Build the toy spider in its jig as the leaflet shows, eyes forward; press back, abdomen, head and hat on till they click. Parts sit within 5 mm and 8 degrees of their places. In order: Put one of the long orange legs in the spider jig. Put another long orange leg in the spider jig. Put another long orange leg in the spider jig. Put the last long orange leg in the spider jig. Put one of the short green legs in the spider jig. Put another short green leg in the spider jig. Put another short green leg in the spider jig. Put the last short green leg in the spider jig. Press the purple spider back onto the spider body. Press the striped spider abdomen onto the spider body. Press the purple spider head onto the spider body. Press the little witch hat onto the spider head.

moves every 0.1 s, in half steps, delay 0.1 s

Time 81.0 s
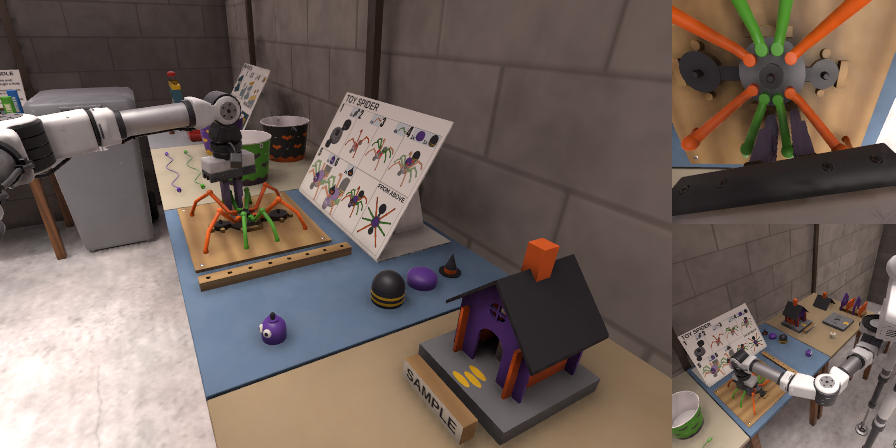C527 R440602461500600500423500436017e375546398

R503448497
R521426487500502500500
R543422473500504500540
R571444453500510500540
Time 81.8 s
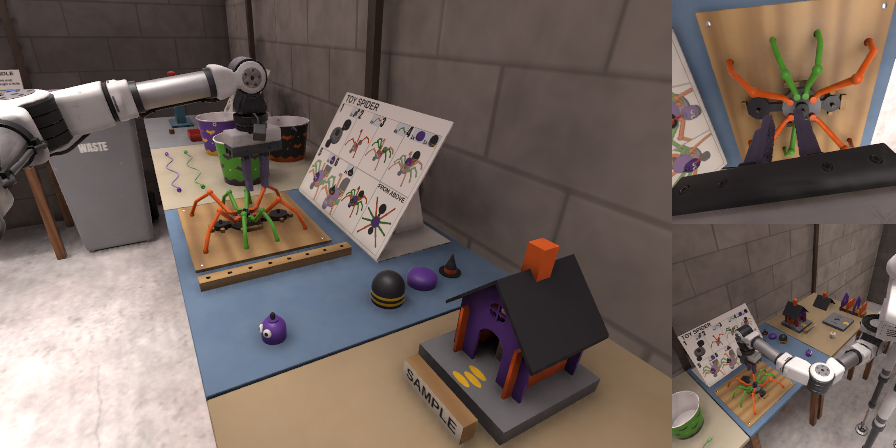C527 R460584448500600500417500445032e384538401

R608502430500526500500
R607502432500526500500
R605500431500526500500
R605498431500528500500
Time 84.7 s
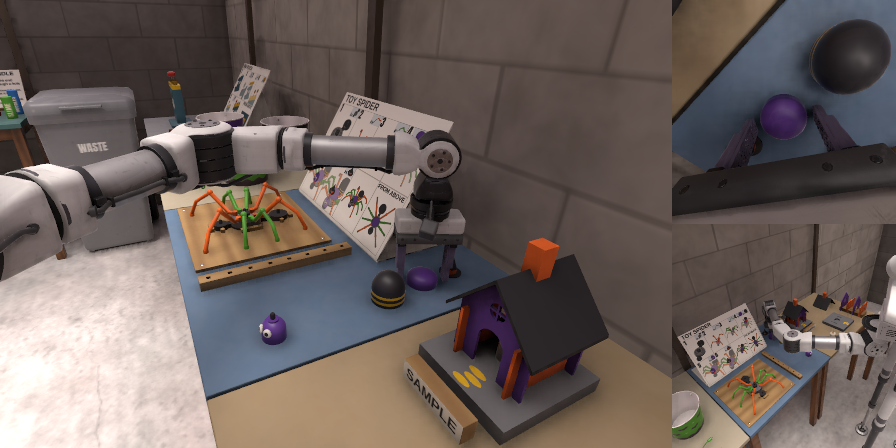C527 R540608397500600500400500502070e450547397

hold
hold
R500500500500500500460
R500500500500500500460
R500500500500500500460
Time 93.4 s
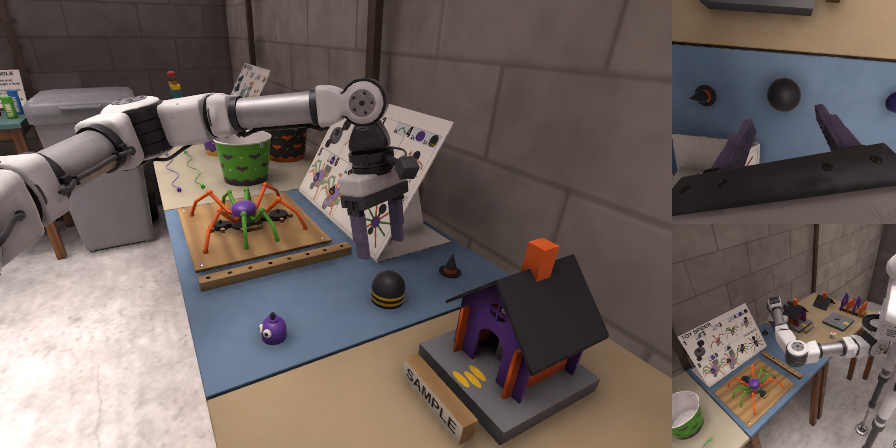C527 R520587388514598485428500431076e423541405

hold
hold
hold
R502522495
R507548490
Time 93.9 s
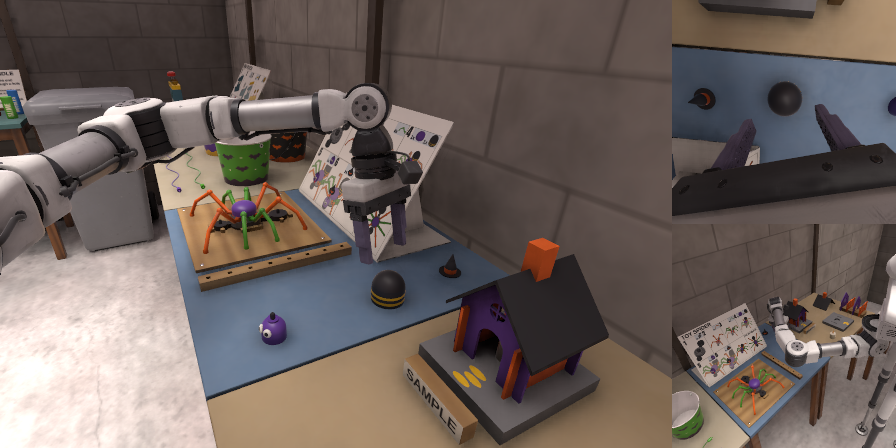C527 R521588387514598485428500431076e423541405

R509568489
R509572489
R509560491
R507540494
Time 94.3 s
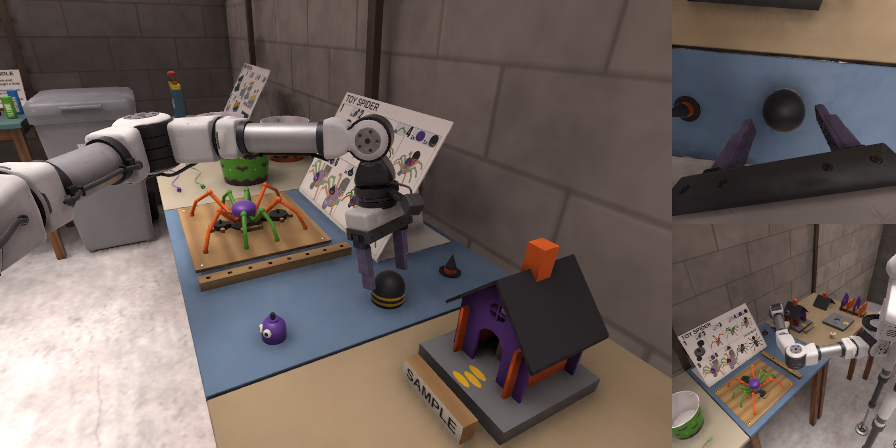C527 R522601385514598485428500431076e425547405

R503520497
hold
hold
hold
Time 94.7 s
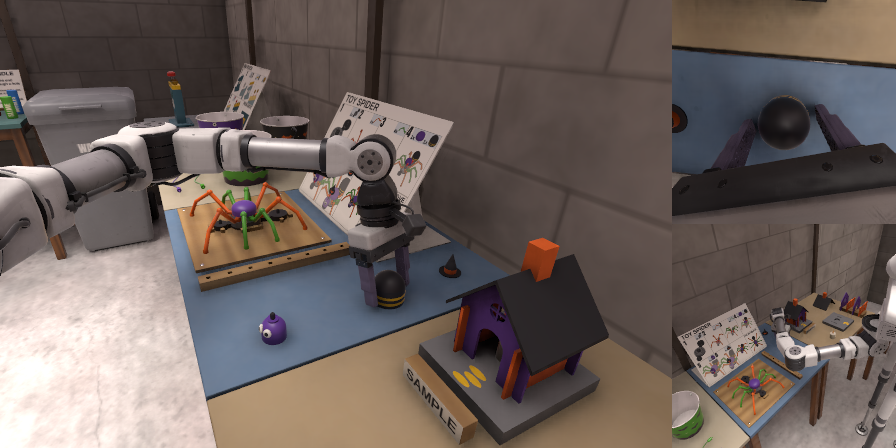C527 R523606384514598485428500431076e426550405

R500500500500500500460
R500500500500500500460
R500500500500500500460
hold
R500500500500500500460
R500500500500500500490
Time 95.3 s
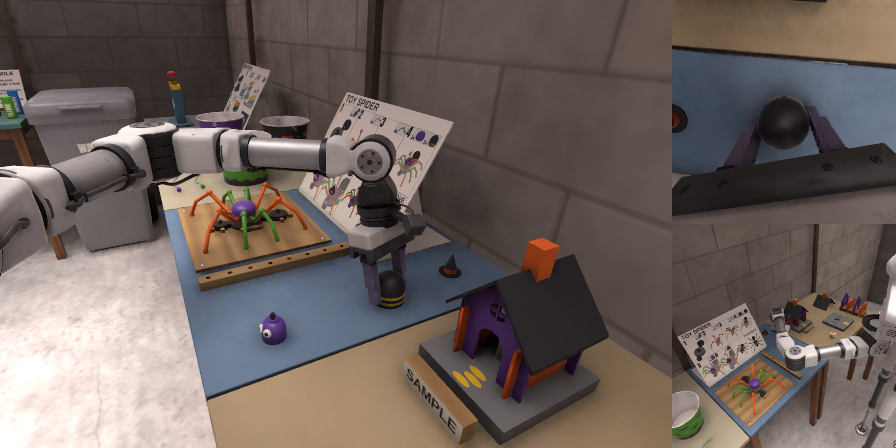C527 R523606384514598485428500431056e426550405

R500500500500500500490
R500500500500500500490
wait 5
R500480500
R500454500
R500422500
R497396501500498500500
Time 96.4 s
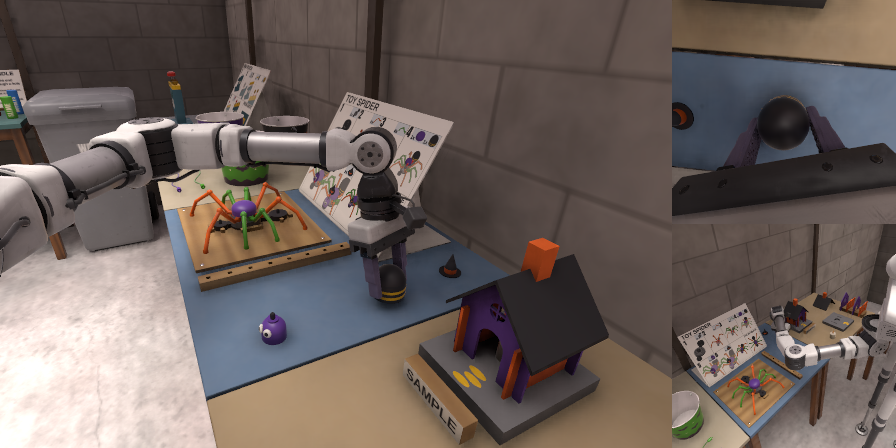C527 R523602384515598485428500431056e426547405

R486386518499490502500e490446498
R467394540499476506500e477450498
R447430570499446513500e454456499
R430468593499418517500e444460499
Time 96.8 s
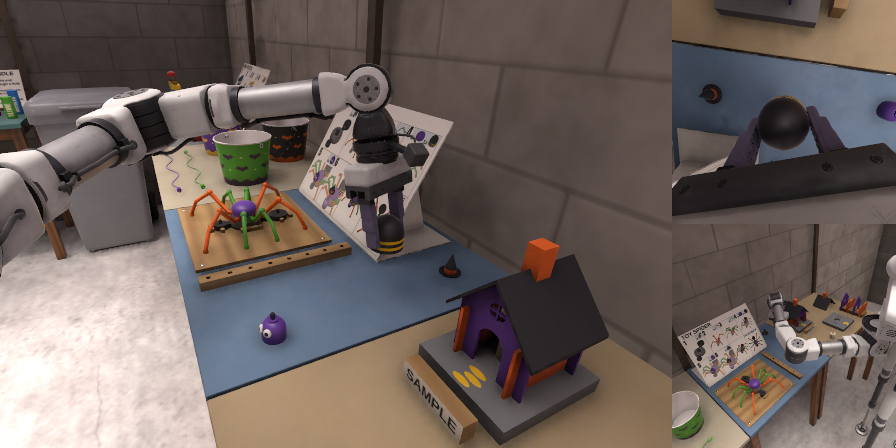C527 R520579389514598486435499424056e423536405

R426490596499402517500
R431498590502396516500
R438500584504396515500
R439500582505396513500
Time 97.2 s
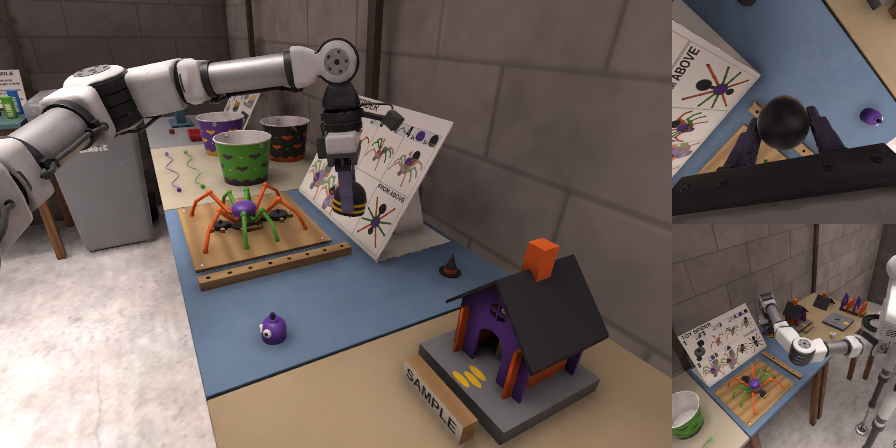C527 R505575408509599494499494400056e411528404

R440500580508394510500
R441500577510394507500
R441500577512396503500
R440500580513396501500
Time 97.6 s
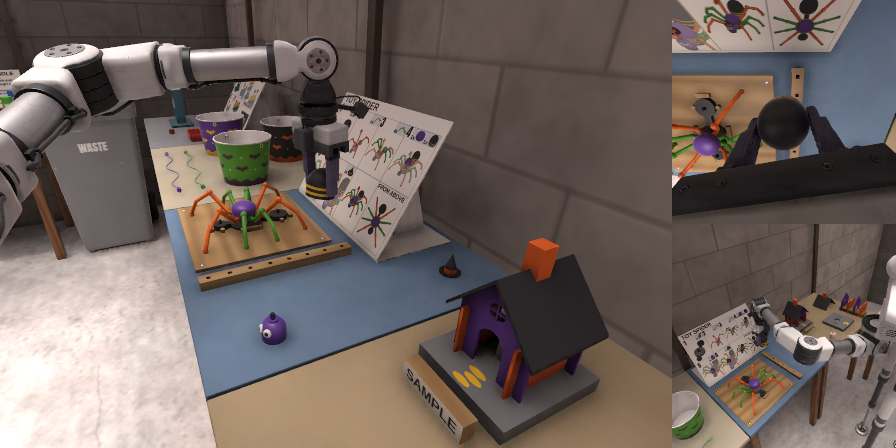C527 R492575426501600504571502429056e404521402

R437498586515396500500
R431502590516396498500
R426512596518400495500
R428528597519412493500
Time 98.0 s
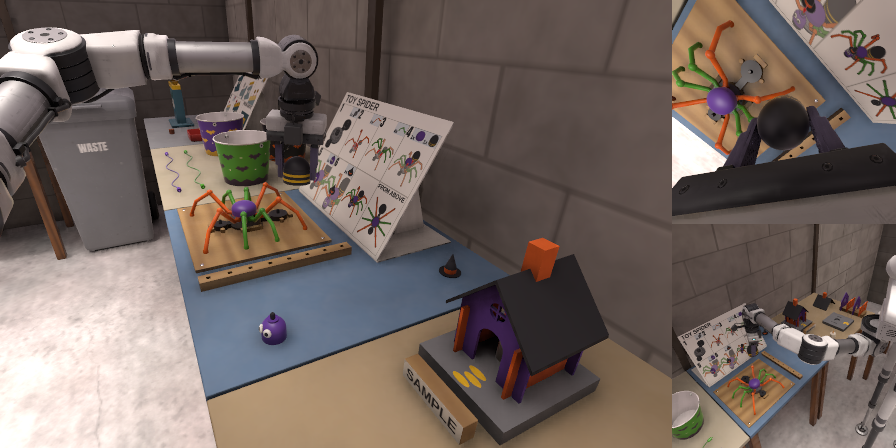C527 R478575444494599513600506501056e399517400

R448566571513444495500
R471598540505476498500
R488594517
R498568504
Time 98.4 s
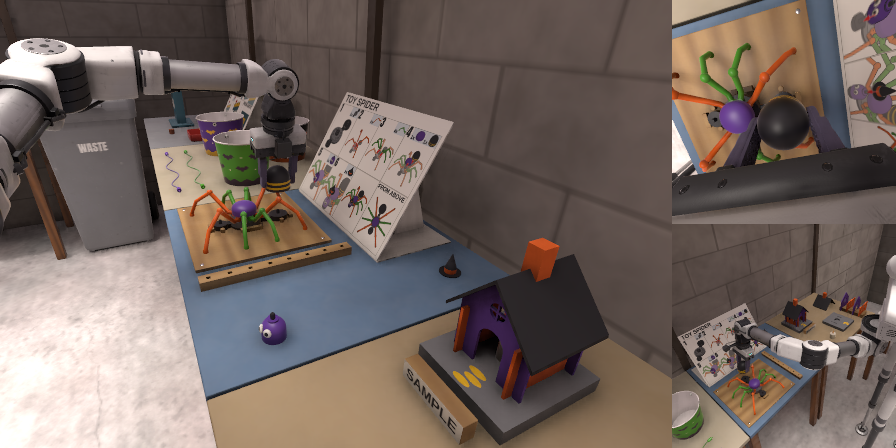C527 R466588460490598518590501544056e396522401

R501536498
hold
hold
hold
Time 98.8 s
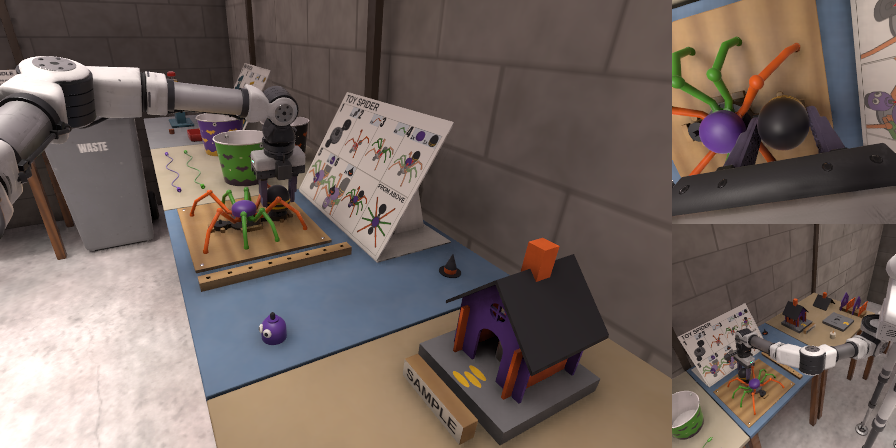C527 R466598460490598518590501544056e396527402

R499502497499500502500
R497506497
R498510499
R500512500
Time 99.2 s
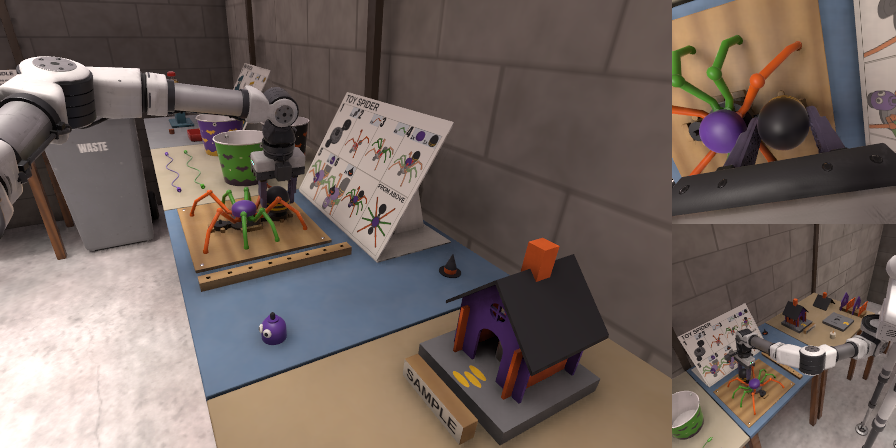C527 R465598460489598518590501544056e396527402

R500512500
R500512500
R500512500
R500510500
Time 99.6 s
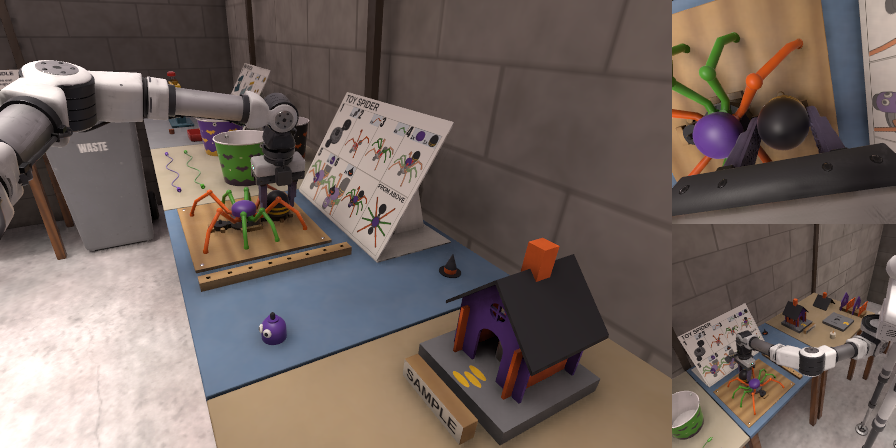C527 R465601460489598518590501544056e396528403

R500510500
R500514500
R500514500
hold
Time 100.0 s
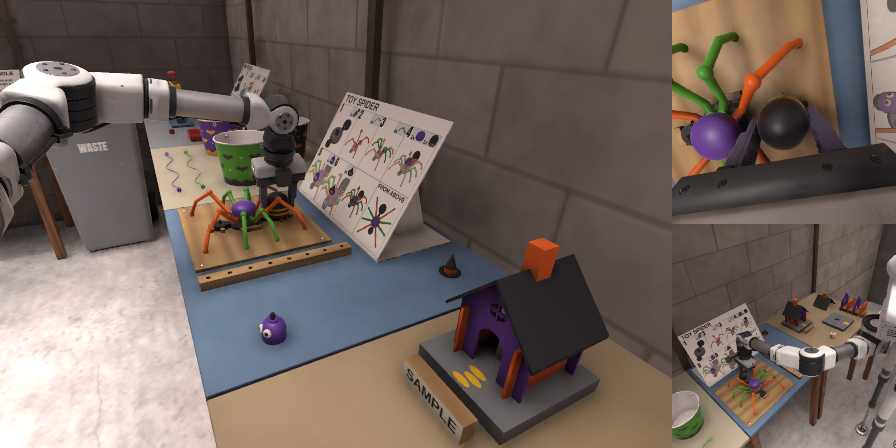C527 R465602460489598518590502544056e396529403

R500506500
R500500500
R500496500
R500492500
R500490500
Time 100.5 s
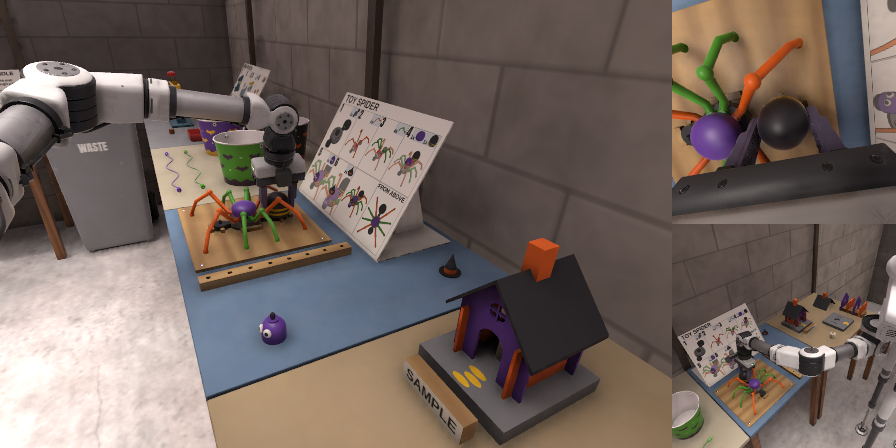C527 R465601460489598518590502544056e396528403

hold
hold
hold
R500504500
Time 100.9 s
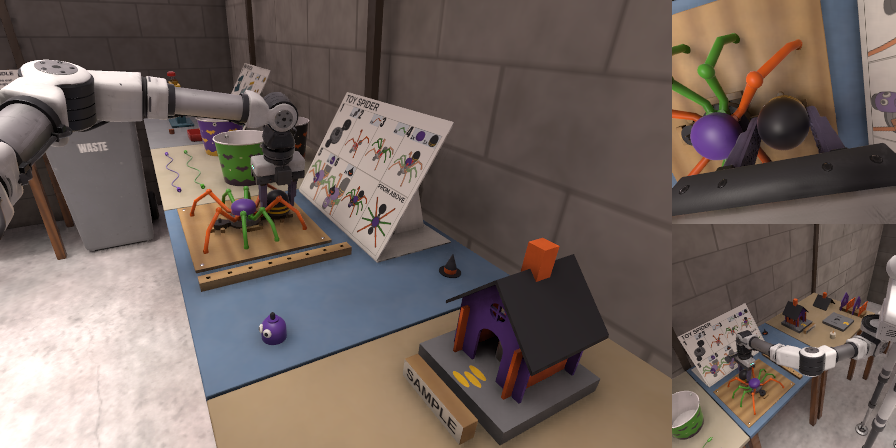C527 R465600460490598518590501544056e396528403

R500508500499500502510
R500506500499500502509
hold
hold
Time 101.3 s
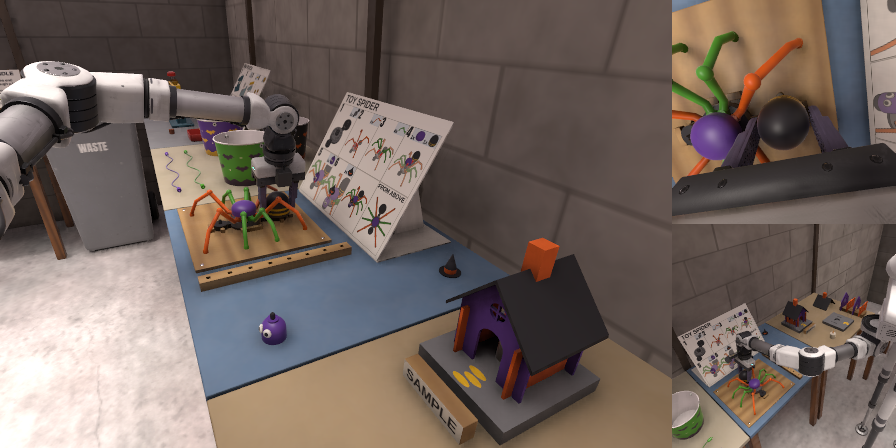C527 R465602460489598518590502544066e396528403

hold
hold
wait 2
R502474495
R505446485
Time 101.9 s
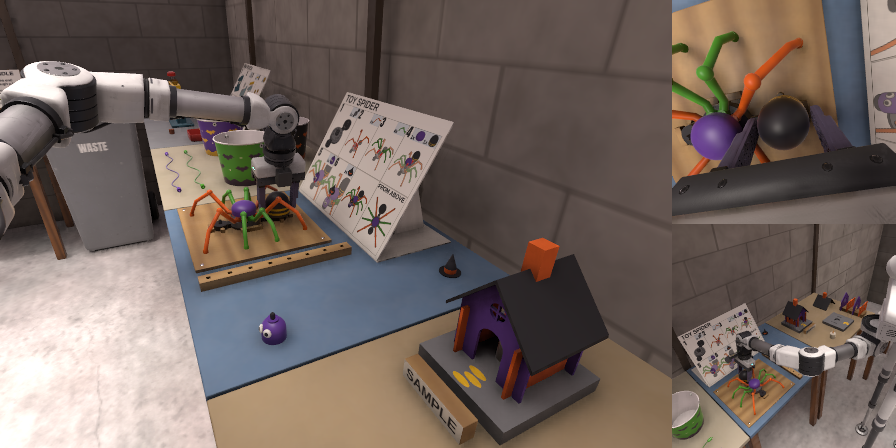C527 R465601460489598518590502544065e396528403

R509424460500504500500
R514422434497510501487e481460485
R515444404495522502500e472466483
R515476379490536502500
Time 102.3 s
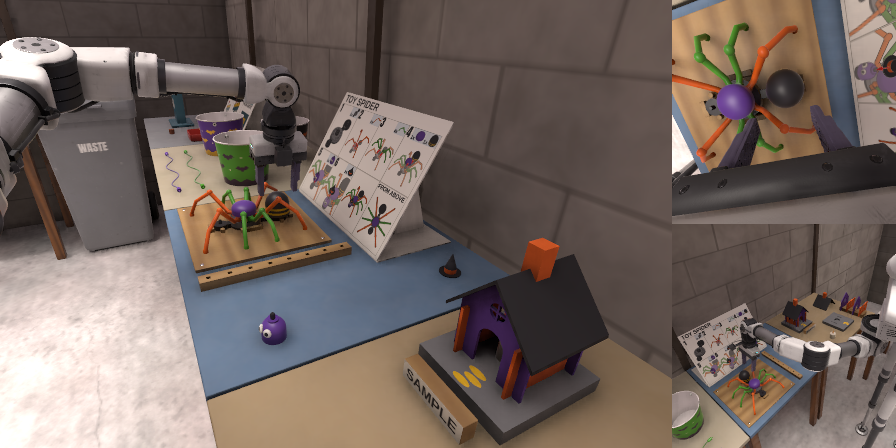C527 R468585449490598518592502539065e394520400

R513494368488548503500
R513502363485554504500e473512497
R513504363485558504500e478534505
R512504365486562502500e487530505
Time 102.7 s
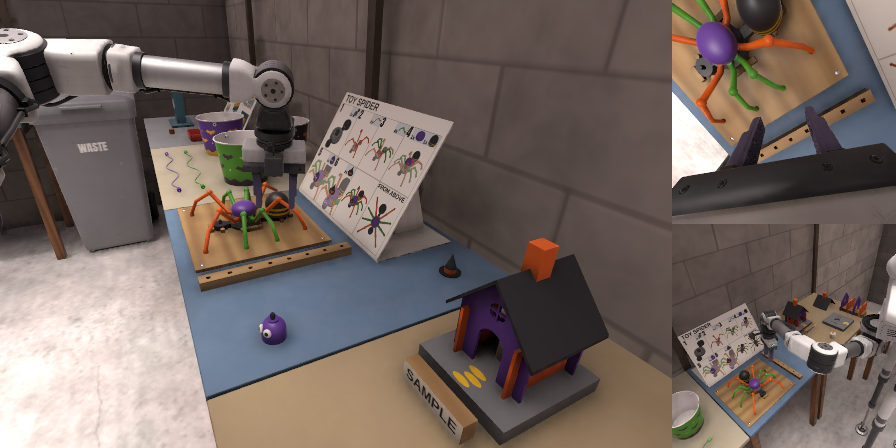C527 R471584421493599513600507503052e387518397

R512504365487564501500e497516503
R513502363487562501500e504514506
R516502362487560499500
R515504364490556498500
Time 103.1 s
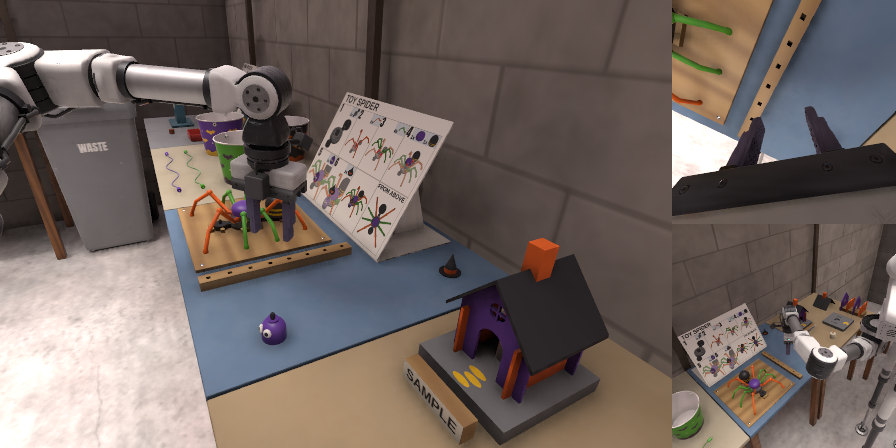C527 R474584392497600506591505458052e386522398

R513504368490548498500
R513508379492538499500
R509516412494524499500
R506522448496510498500
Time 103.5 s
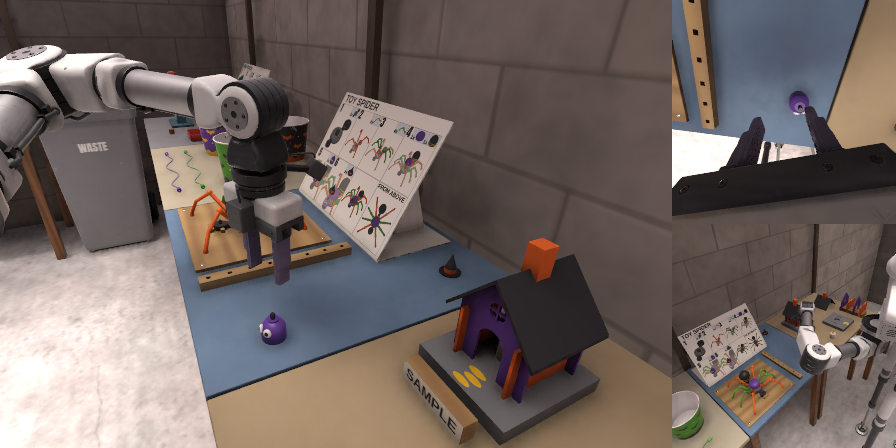C527 R476585365499600502572501431052e393523401

R504516476
hold
hold
R500500500
R500504500
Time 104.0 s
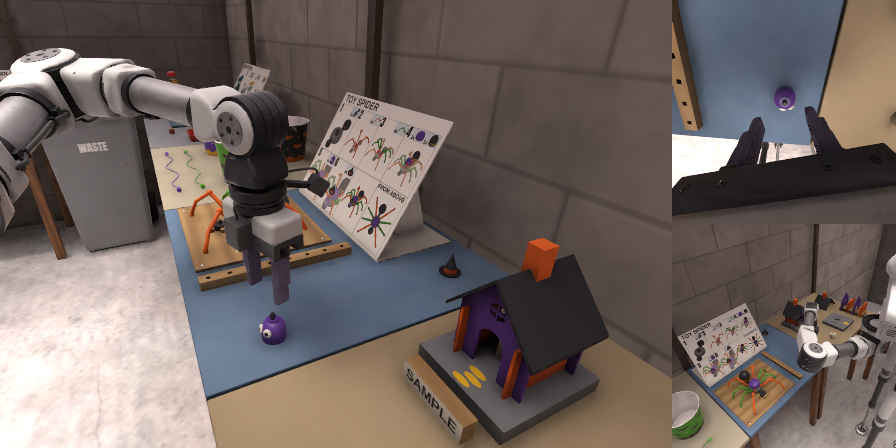C527 R477588360500600500571500429052e397524402

R500518500
R499534497
R499550497
R499560497
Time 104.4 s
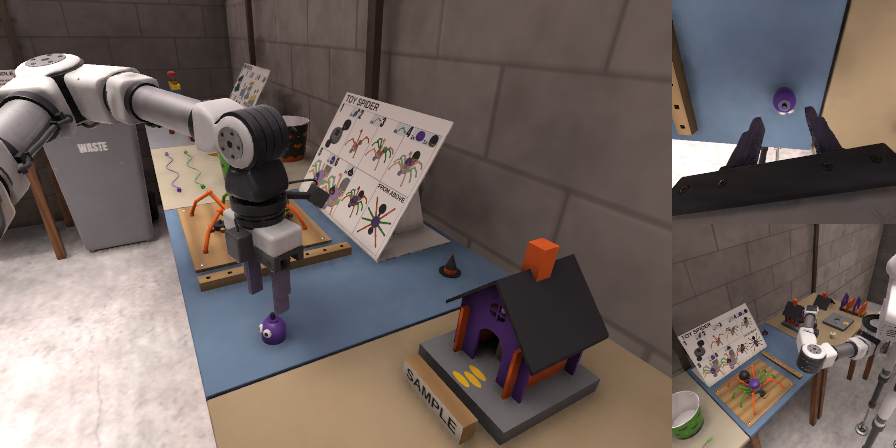C527 R477593360500600500571500429052e397526402

R499560497
R498556499
R500542500
R500528500
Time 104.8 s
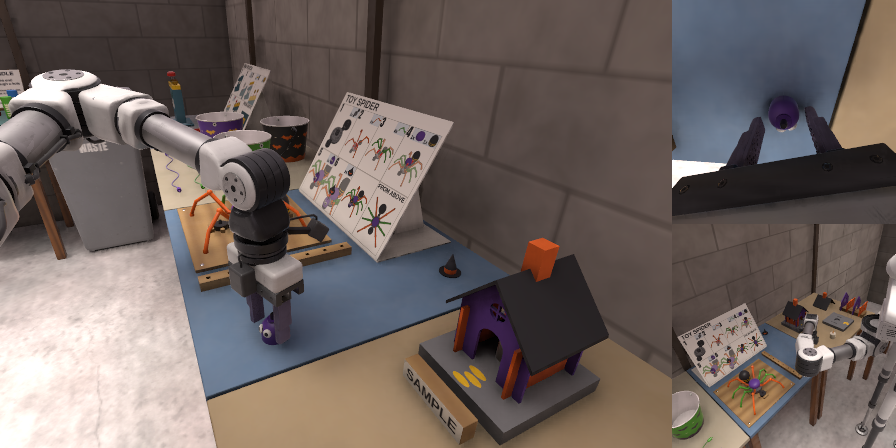C527 R476606360500600500571500429052e399531404

hold
R500504500
hold
hold
R500498500500498500460
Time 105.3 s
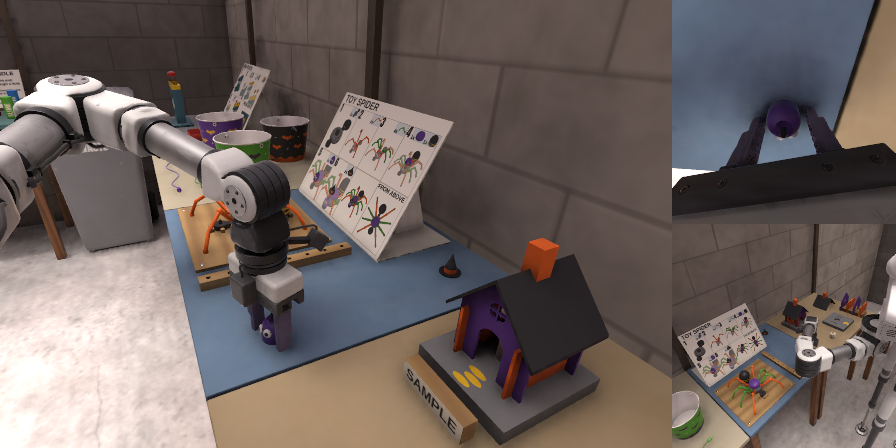C527 R476608360500600500571500429052e400533404

R500498500500498500460e497506501
R500500500500500500460
hold
R500500500500500500460
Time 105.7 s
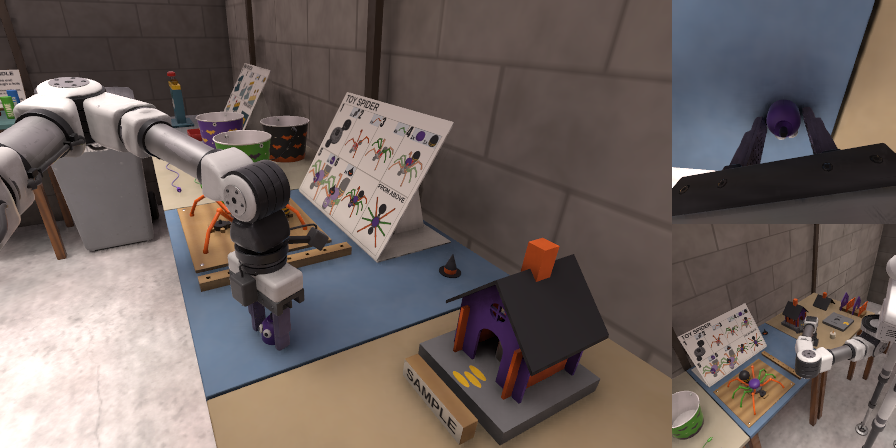C527 R476608360500600500571500430039e400534404

R500500500500500500490
R500500500500500500490
R500500500500500500490
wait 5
R500482500
R500460500
R500434500
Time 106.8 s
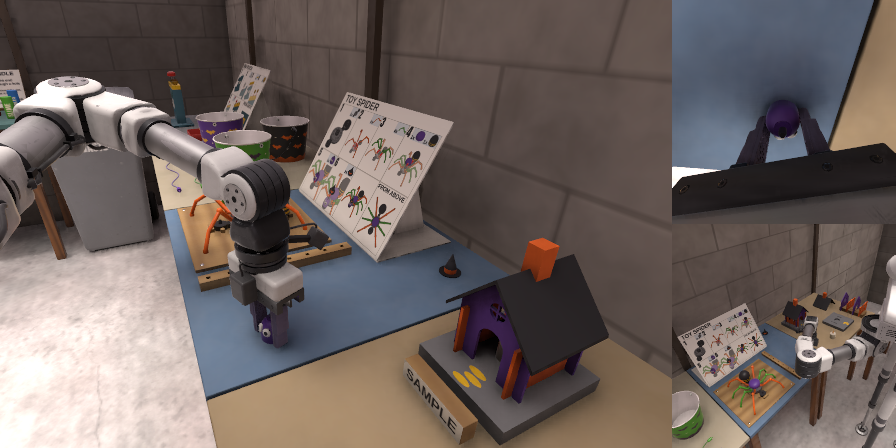C527 R476607360500600500571500430037e399533404

R498412504
R487402525499502502500
R473408549499504502500
R458440580499506502500e421502480
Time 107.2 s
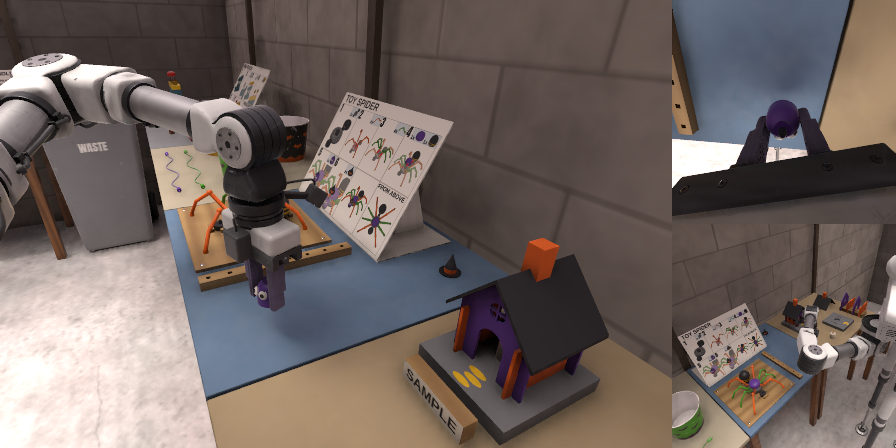C527 R476589362500600500571500429037e395525401

R447474603499510502500
R442492614500512500500
R441498616500514500500
R441500616501516503500
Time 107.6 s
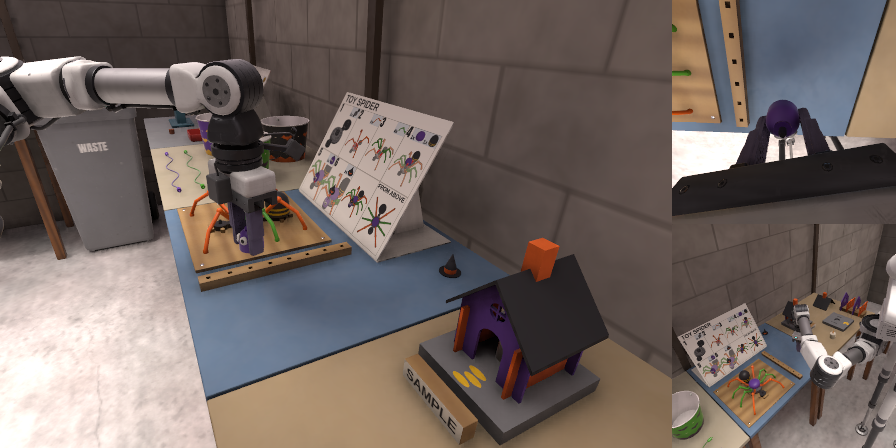C527 R465581382500600499566499425037e377528397

R441502616501516503500
R442502614502516501500
R442500614502516501500
R441500616502514501500
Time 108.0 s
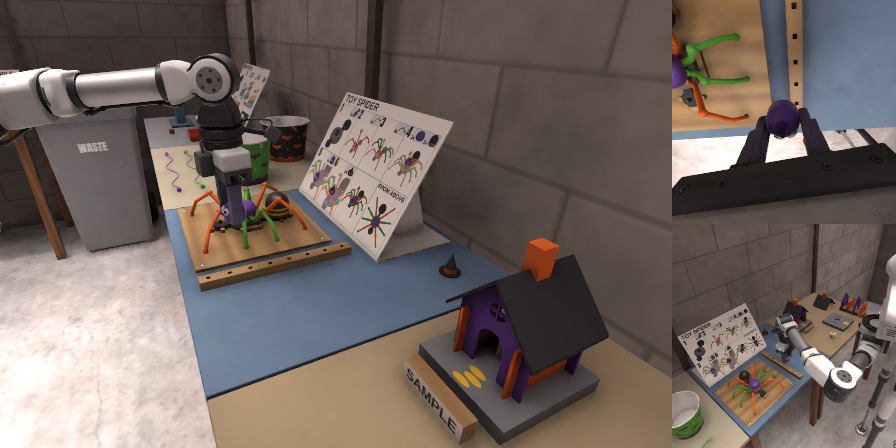C527 R453581407500600499556499417037e365533392

R441502616501514503500
R442510614499512502500
R445522609500510500500
R459552582502508501500
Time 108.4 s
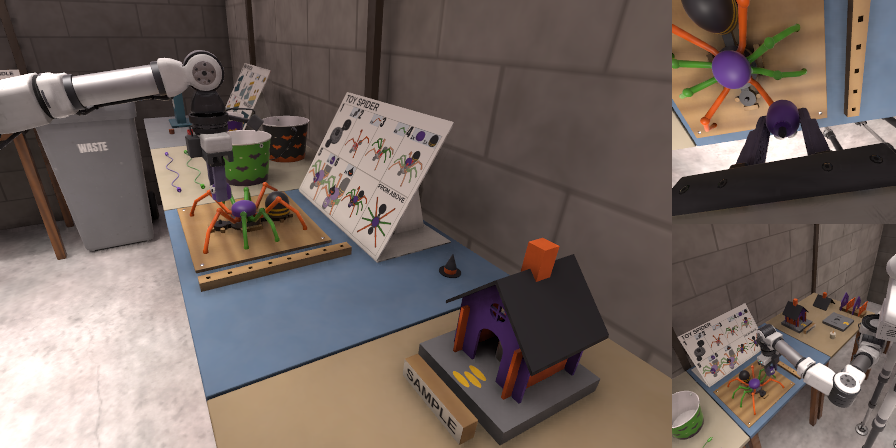C527 R441581431499600498548499412037e363535390

R474578554e500544504
R489580526e500548504
R496560509e497534501
R500532500
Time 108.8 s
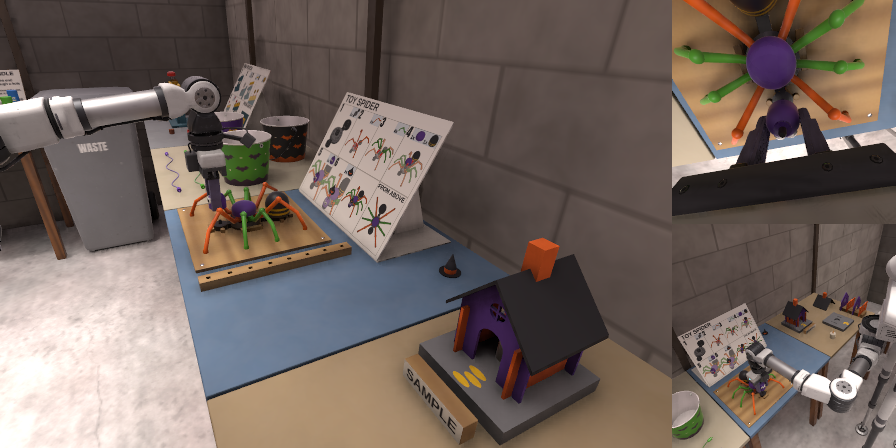C527 R434595444499600498544499410037e363543391

hold
hold
hold
R502502501
R504506502501500498500
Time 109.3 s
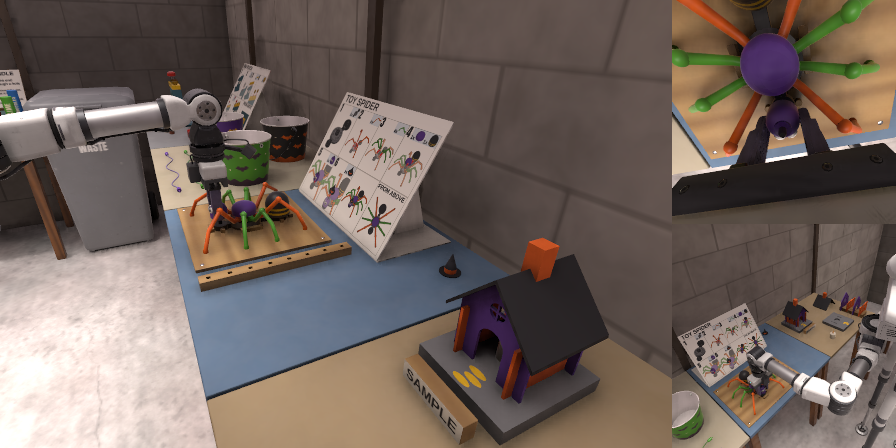C527 R434599444499600499544500410037e362545391

R502510501
R500512500
R501512498
R501512498
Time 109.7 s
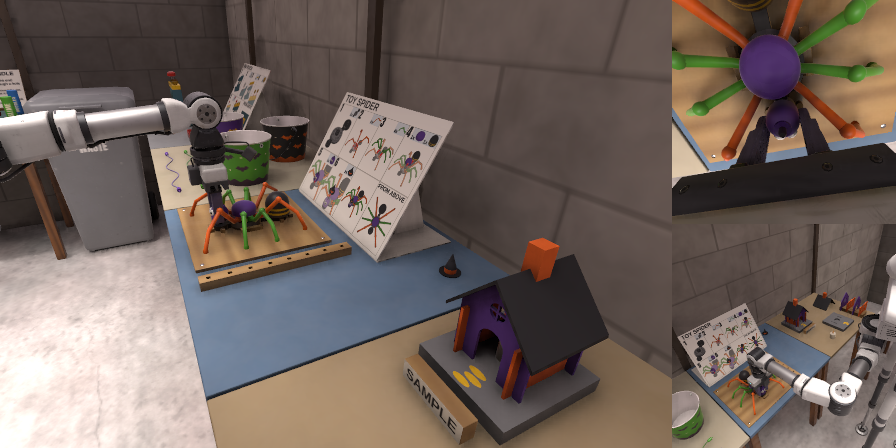C527 R435601444500600500544500410037e362546391

R500512500
R499514502
R500512500
R500510500
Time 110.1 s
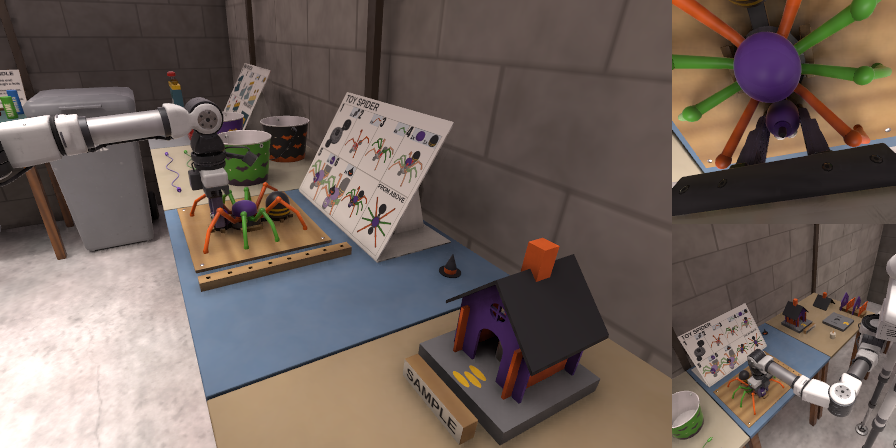C527 R435603444500600499544500410037e362547391

R500512500
R500508500
R500502500
R500496500
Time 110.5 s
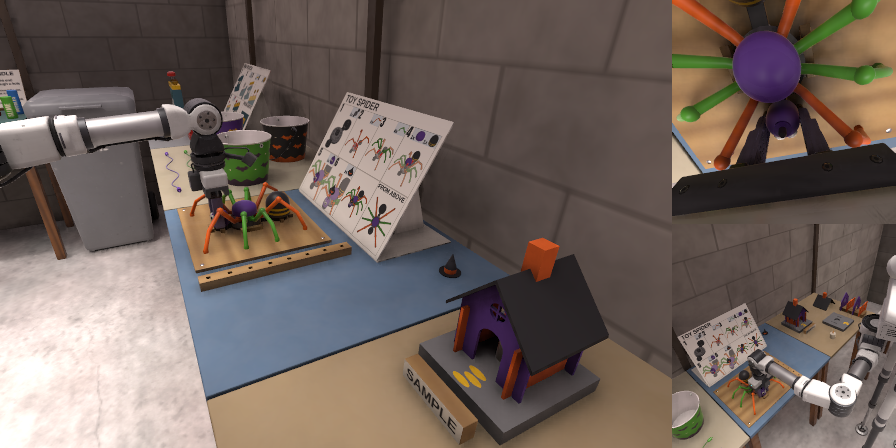C527 R435603444500600500544500410037e362548391

R500492500
R500488500
hold
hold
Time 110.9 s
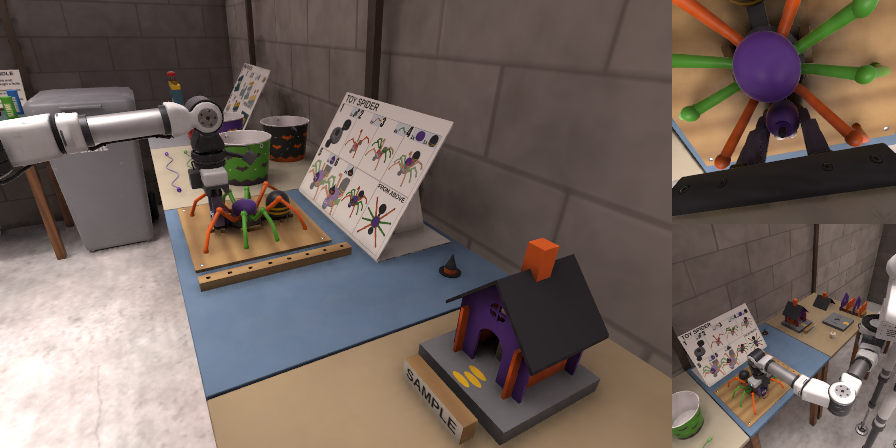C527 R435602444499600499544500410037e362547391

hold
R500502500
R500506500500500500510
R500504500500500500509
hold
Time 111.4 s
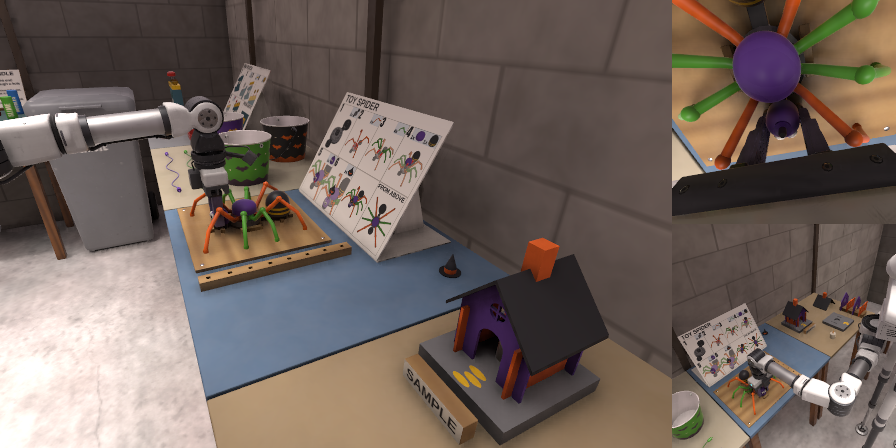C527 R434603444499600499544500410037e362547391

R500500500
hold
hold
hold
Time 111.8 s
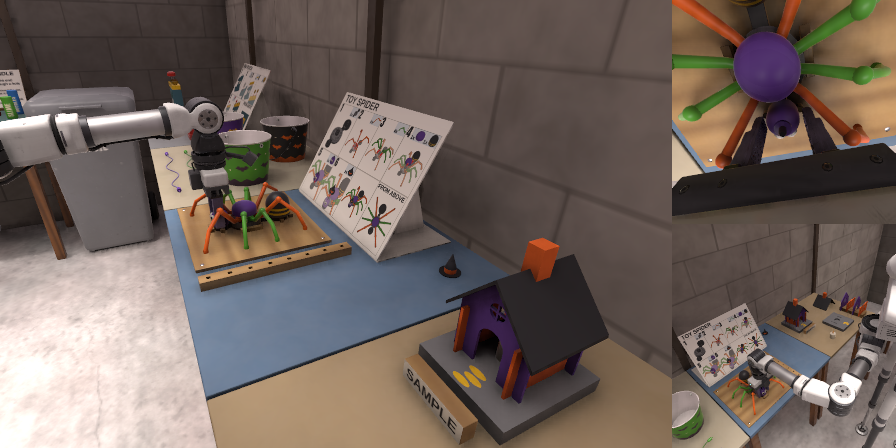C527 R435603444499600499544500410046e362547391

hold
R500474500
R502442501
R500408500
R505386498
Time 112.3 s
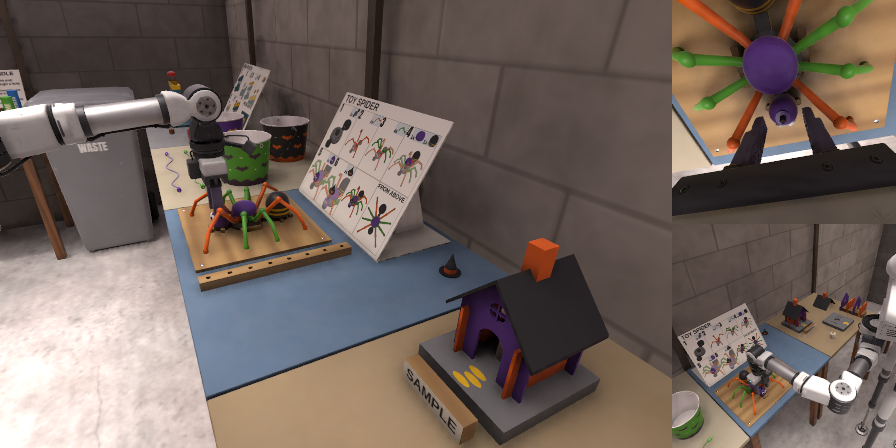C527 R435594444499600499544500410046e363544391

R529382489e523428504
R557398480500502500492e542420510
R591436468500500500500e559442520
R615472459e571468527
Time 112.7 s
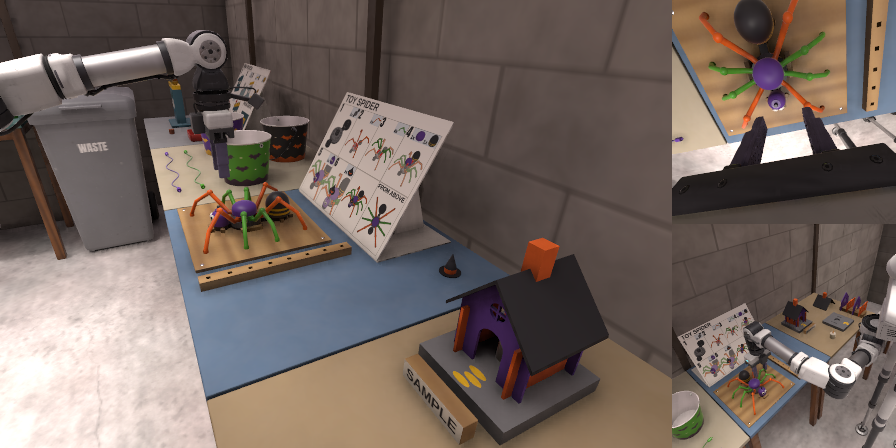C527 R443571441499600500544500410046e368529392

R626494454
R628498454
R628500454501498498500
R628500454
